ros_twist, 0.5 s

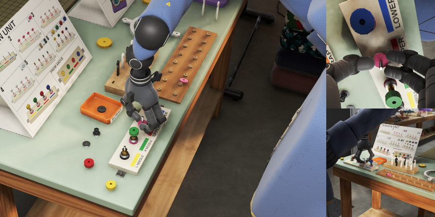R 567 110 893, -3 -5 -100, -99 16 3, 16, tips 0 -21 158, 15 18 159, -15 17 160. Base. Camera -86 1071 2071, 37 -62 -69, -82 -56 6

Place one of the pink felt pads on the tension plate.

twist: {linear: {x: 0.000, y: 0.000, z: -0.023}, angular: {x: 0.00, y: 0.00, z: 0.00}}
gripper: {position: 0.001}
thumb: {thumb_x: 0.000, thumb_y: 0.000, thumb_z: 0.000}
index: {index_x: 0.000, index_y: 0.000, index_z: 0.000}
middle: {middle_x: 0.000, middle_y: 0.000, middle_z: 0.000}
cmd_vel: {linear: {x: 0.000, y: 0.000}, angular: {z: 0.000}}
